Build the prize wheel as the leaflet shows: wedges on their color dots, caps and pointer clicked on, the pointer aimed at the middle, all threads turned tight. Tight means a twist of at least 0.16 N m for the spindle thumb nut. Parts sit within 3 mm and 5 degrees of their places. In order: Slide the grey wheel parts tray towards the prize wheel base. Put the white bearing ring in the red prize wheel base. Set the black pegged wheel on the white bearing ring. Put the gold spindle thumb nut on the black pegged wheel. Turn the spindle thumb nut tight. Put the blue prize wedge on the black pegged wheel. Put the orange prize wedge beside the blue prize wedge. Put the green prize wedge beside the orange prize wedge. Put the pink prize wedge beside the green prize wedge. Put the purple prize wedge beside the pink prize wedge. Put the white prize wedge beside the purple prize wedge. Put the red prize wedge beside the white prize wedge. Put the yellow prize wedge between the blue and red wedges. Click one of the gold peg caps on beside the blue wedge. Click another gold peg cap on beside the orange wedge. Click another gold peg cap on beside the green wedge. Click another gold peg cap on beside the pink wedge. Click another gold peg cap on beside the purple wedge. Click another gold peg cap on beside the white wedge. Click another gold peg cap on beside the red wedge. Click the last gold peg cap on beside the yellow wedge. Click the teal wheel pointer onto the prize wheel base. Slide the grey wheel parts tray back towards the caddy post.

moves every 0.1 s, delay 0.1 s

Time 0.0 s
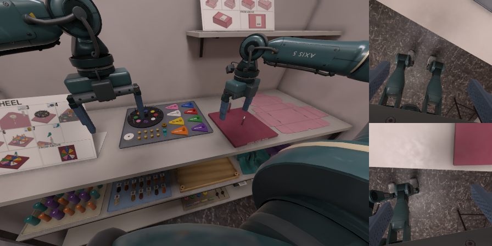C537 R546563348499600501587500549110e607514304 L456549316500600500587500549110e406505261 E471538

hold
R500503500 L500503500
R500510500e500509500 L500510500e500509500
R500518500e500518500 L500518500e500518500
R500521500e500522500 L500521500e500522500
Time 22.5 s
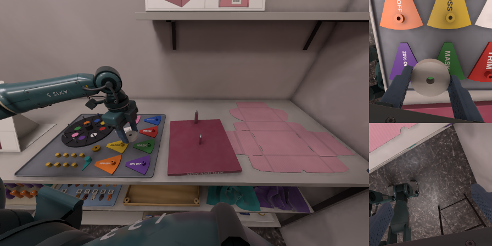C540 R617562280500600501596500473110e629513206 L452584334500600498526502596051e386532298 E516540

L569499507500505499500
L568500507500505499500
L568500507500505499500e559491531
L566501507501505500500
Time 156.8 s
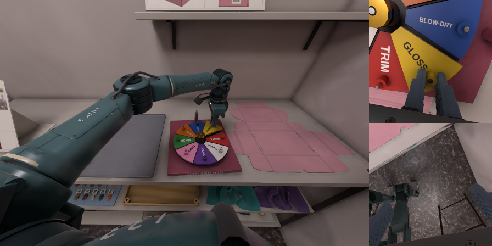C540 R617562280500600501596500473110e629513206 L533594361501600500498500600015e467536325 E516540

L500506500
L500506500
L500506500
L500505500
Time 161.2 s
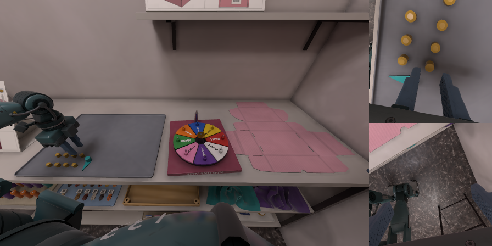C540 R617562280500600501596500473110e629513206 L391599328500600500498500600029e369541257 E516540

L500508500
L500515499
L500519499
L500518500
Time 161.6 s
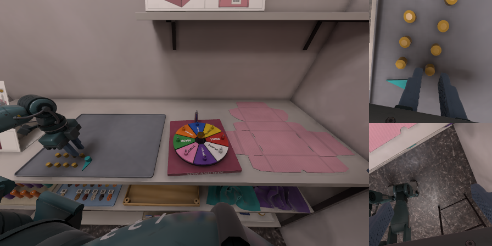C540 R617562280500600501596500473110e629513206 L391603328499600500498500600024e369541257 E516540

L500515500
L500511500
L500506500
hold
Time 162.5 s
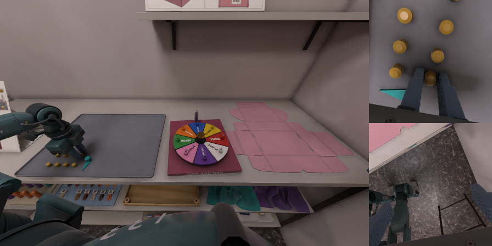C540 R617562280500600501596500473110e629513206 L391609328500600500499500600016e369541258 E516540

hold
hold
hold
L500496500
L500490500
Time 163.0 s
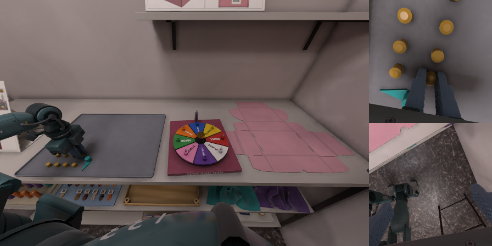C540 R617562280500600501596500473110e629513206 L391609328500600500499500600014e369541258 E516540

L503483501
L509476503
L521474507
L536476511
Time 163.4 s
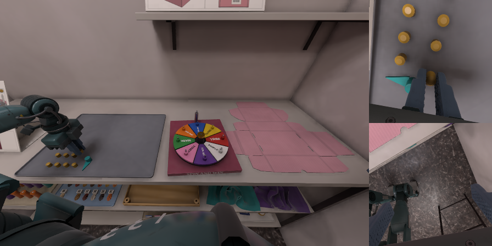C540 R617562280500600501596500473110e629513206 L394601329500600500498500600014e369540258 E516540

L548479515500499500500
L556482517
L560485518500499500500
L562488519
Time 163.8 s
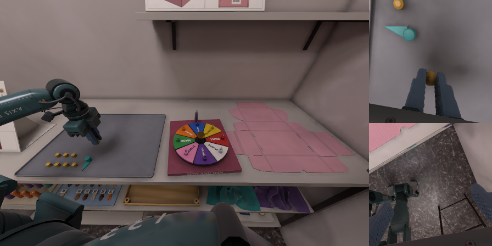C540 R617562280500600501596500473110e629513206 L415592336500600500497500600014e372539271 E516540

L562490519500499499500e525491551
L562492519e529489550
L562493519500499500500e535488550
L562494520500499500500
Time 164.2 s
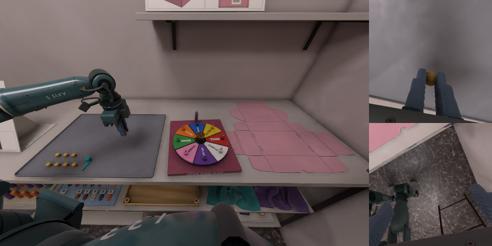C540 R617562280500600501596500473110e629513206 L441588344500600500496500600014e382535293 E516540

L562496520500499499500
L562497519500499499500
L562498519
L563498520501499500500
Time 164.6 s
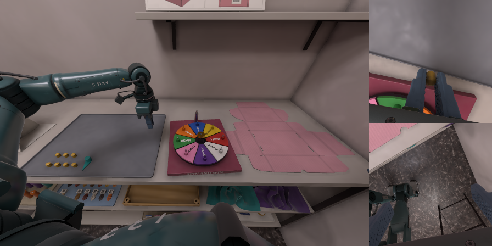C540 R617562280500600501596500473110e629513206 L467586352500600499495501600014e400532312 E516540

L563500520e556496527
L563501519501499500500e561496523
L560503518e560498517
L554504517500499499500
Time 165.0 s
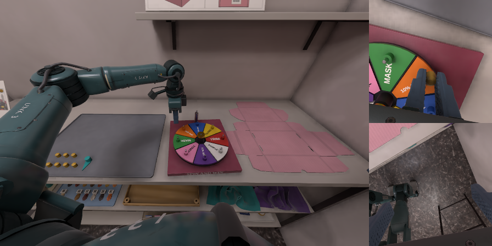C540 R617562280500600501596500473110e629513206 L493586360499600500493500600014e424530324 E516540

L546504515
L537505513501499499500
L528505510
L518506507
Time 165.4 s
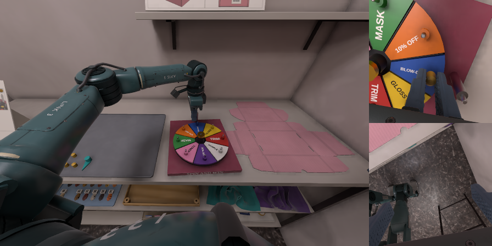C540 R617562280500600501596500473110e629513206 L512588366500600500492500600014e446531327 E516540

L509505504
hold
hold
hold
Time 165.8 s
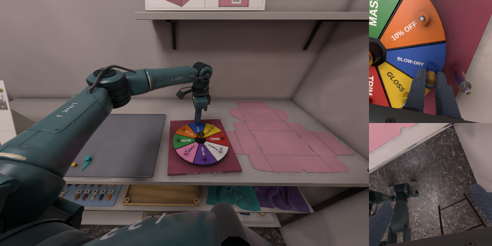C540 R617562280500600501596500473110e629513206 L515590367500600500492500600014e452533327 E516540

hold
L500500500
L500501500
L500503500500500501500
L499505501
L500506500
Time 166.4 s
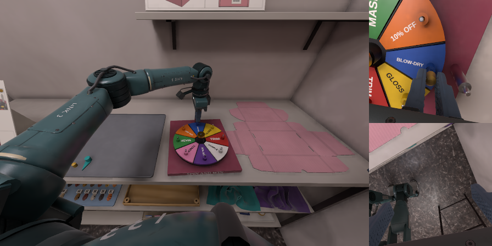C540 R617562280500600501596500473110e629513206 L515591367499600500492500600014e452533327 E516540

L500506500
L500506500
L500507500
L500509500
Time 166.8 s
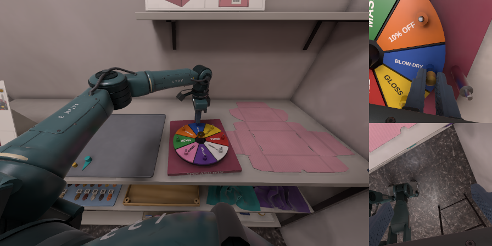C540 R617562280500600501596500473110e629513206 L515593367499600500492500600014e452534327 E516540

L500507500
L500505500
L500507500
L500508500
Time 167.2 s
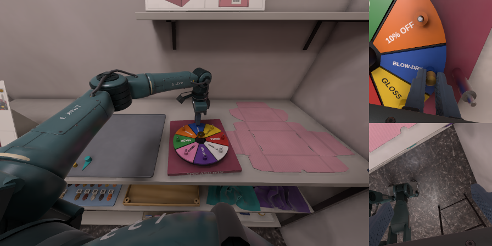C540 R617562280500600501596500473110e629513206 L515595367500600500492500600014e452535328 E516540

L499510500
L499513500
L499515500
L499515500
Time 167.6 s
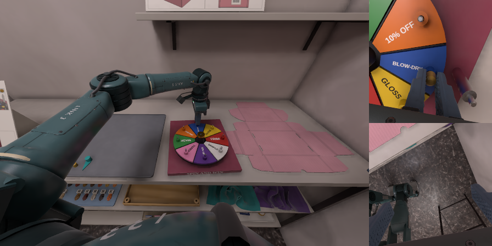C539 R617562280500600501596500473110e629513206 L516595368500600501492499600014e452535328 E516540

L500501501
hold
L500501501500500500500
hold
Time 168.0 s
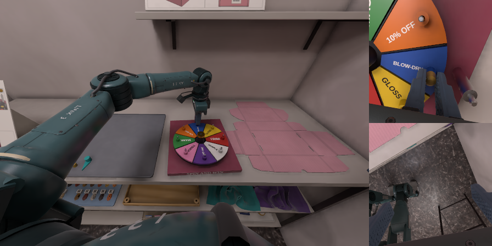C540 R617562280500600501596500473110e629513206 L516595367500600500492500600014e452535327 E516540

hold
hold
L500500500500500500500
hold
hold
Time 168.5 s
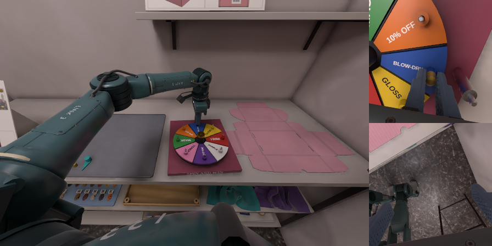C540 R617562280500600501596500473110e629513206 L516595367500600500492500600014e452535327 E516540

hold
L500500500
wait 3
L500501500500500500510
hold
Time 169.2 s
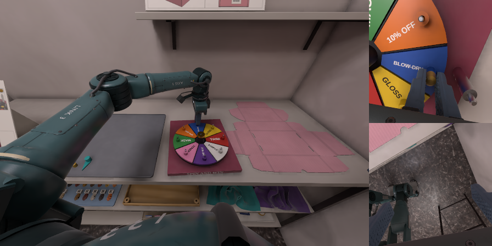C540 R617562280500600501596500473110e629513206 L516595367500600500492500600014e452535327 E516540

hold
hold
L500499500
L499494501
L497489500
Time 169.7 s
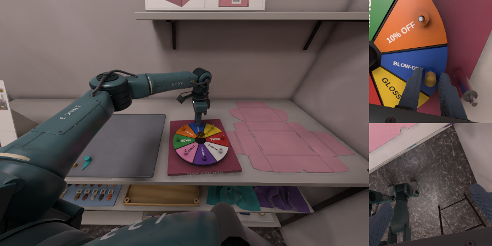C540 R617562280500600501596500473110e629513206 L516595367500600500492500600024e452535327 E516540

L488486496
L477486491
L464489486
L454492482
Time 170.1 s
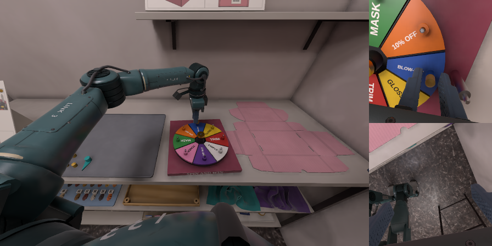C540 R617562280500600501596500473110e629513206 L511590365500600500492500600024e446532327 E516540

L445495478
L440496476
L438497475
L438498475
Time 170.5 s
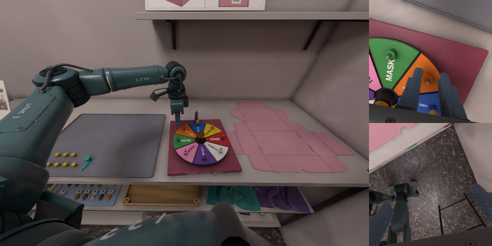C540 R617562280500600501596500473110e629513206 L489587357500600501492500600024e422531323 E516540

L438500475
L438501475
L438502475
L437502475
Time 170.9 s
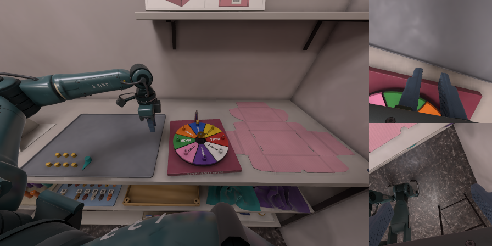C540 R617562280500600501596500473110e629513206 L463586346501600500492500600024e397532310 E516540

L438503475
L438505475
L438506476
L439507476500500501500
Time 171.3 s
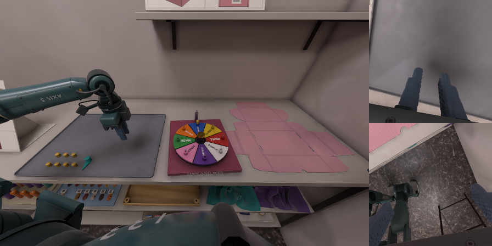C540 R617562280500600501596500473110e629513206 L437588336501600500492500600024e379536288 E516540

L439508476
L440509476e487511441
L445510478e492512448
L451511480e497510458
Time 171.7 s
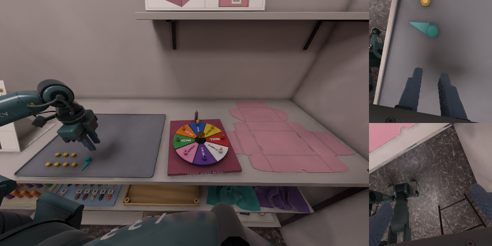C540 R617562280500600501596500473110e629513206 L412591325500600500492500600024e370540263 E516540

L460512484
L469513488
L480512492
L488510495
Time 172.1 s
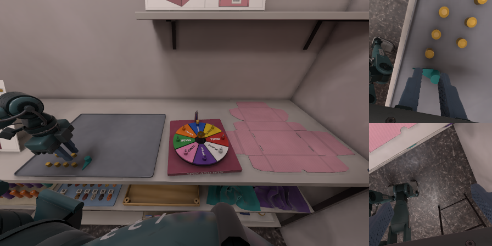C540 R617562280500600501596500473110e629513206 L394596318500600500492500600024e369543248 E516540

hold
L499502500
hold
hold
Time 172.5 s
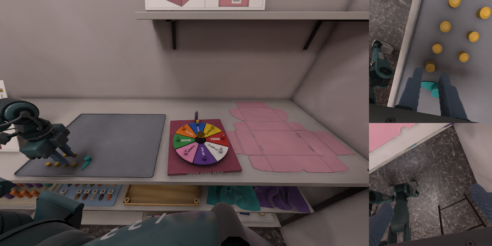C540 R617562280500600501596500473110e629513206 L391598317500600500492500600024e369543245 E516540

L500508500
L501516500
L501519500
L500517500
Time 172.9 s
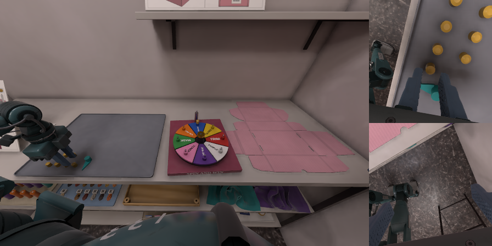C540 R617562280500600501596500473110e629513206 L391602317500600500492500600024e369542246 E516540

L500515500e500502500
L500512500
hold
hold
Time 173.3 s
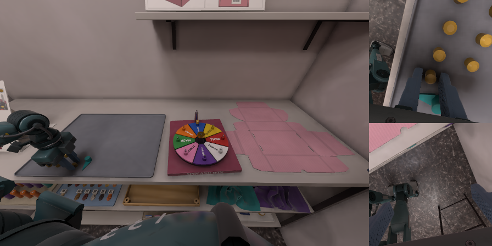C540 R617562280500600501596500473110e629513206 L391608317500600500492500600024e369543246 E516540

L501500500
hold
L500500500500500500476
hold
hold
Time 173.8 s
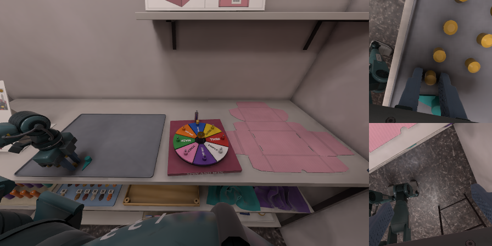C540 R617562280500600501596500473110e629513206 L392609317500600500492500600021e369543246 E516540

hold
L500499500
L500494500
L501487500
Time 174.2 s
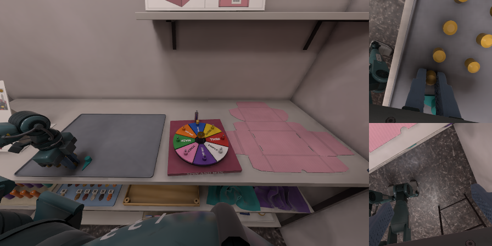C540 R617562280500600501596500473110e629513206 L392609317500600500492500600014e369543246 E516540

L507480502500499500500
L515477506500497500500
L529478512499494500500
L541481516499492500500
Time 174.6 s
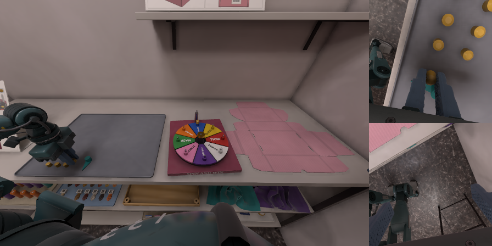C540 R617562280500600501596500473110e629513206 L394601318500600500490500599014e369542248 E516540

L551484520500490500500
L556487522500489500500
L559489523500488500500
L560491523500487499500
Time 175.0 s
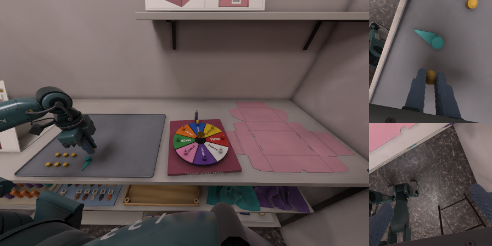C540 R617562280500600501596500473110e629513206 L414594326499600500477500597014e370540266 E516540

L559492522500487499500
L559494523500488499500e529488555
L559495523501488500500e535485554
L560495523501487500500e541488552
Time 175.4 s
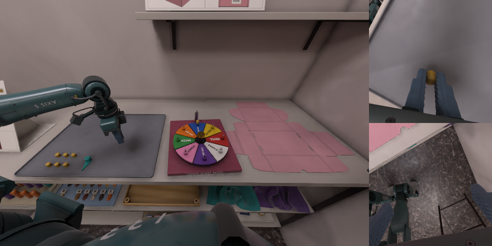C540 R617562280500600501596500473110e629513206 L439591336500600499460501591014e380536290 E516540

L560496523500487499500e544492547
L560497523500488499500
L560498523501488500500
L559499522501488500500
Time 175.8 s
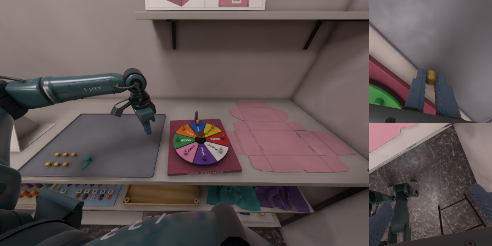C540 R617562280500600501596500473110e629513206 L465589346500600499443501582014e399531311 E516540

L555500521500489499500
L549501519500490499500
L540501516501492500500
L532502513501494500500
